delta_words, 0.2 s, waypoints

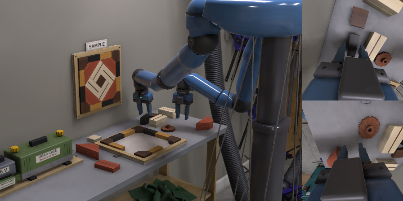R 160 779 2209, -1 100 0, -91 -1 41, 36. L -30 791 2309, 12 96 25, 91 -1 -42, 42. Base. Camera 852, 0 30 95, 100 0 0

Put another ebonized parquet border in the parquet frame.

R right 0 L right 1 down 10 tipaway 0 B500500500
